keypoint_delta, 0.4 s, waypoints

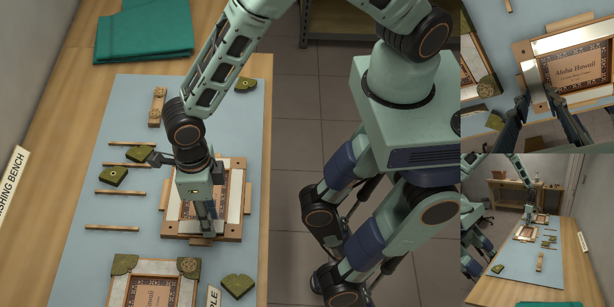R -53 984 714, 12 99 -1, 7 0 100, 33. Base. Camera 1037, -1 74 67, 100 1 0

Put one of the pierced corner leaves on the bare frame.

R500496499500499494501499509 B500500500
